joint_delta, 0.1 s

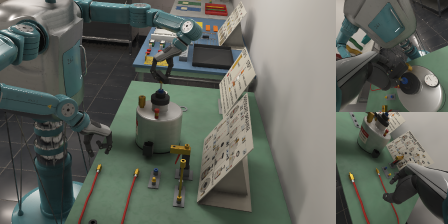R joints 83 100 -109 135 56 -30 17, 328 -342 179, 0 0 -100, 87 50 0, 20, tips 15 22 124, 15 72 126, 6 43 74. L joints 98 2 -92 43 127 -105 -112, 489 31 315, 0 -1 -100, 92 38 0, 18, tips 14 -30 124, 24 -64 125, 6 -63 124. Torso joints 322. Base. Camera 604 -1276 868, -5 88 -48, 99 10 6

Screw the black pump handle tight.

R500500500501500500501499t500500500i500499500m500500499 L500468495456481458440485t503474490i498513496m500512495 B500500500
